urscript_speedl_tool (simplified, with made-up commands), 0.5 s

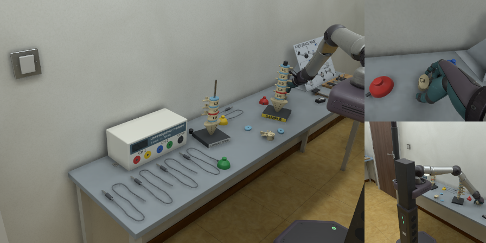R 599 797 1898, -39 92 -5, -13 0 99, 40, tips 15 9 125, 15 84 125, 6 44 74, -10 40 66, -21 39 59. Base. Camera 817, 2 46 89, 100 -4 0

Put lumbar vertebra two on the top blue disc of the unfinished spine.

speedl(in_tool([0.000, 0.000, 0.000, 0.00, 0.00, 0.00]), a=5)
rq_move(229)
set_thumb([0.000, 0.031, 0.000])
set_index([0.000, -0.031, 0.000])
set_middle([0.000, 0.000, 0.000])
set_ring([0.000, 0.000, 0.000])
set_little([0.000, 0.000, 0.000])
set_base([0.000, 0.000, 0.000])
